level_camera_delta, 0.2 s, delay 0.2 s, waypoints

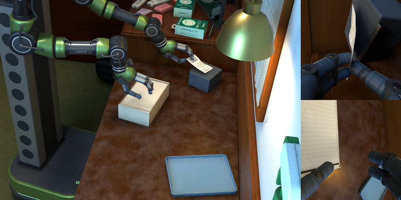R 21 1102 1477, 70 72 -4, 69 -69 -22, 48, tips 0 -33 146, 12 32 147, -12 32 146. L 237 1146 1827, 93 34 -10, -34 94 4, 0, tips 0 6 144, 12 -6 146, -12 -7 146. Base. Camera 1955, 3 61 79, 100 -4 0

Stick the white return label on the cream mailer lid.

R501499500500500501499t500500500i500500500m500499500 L463449473504520504500t500492496i500506497m500506497 B500500500
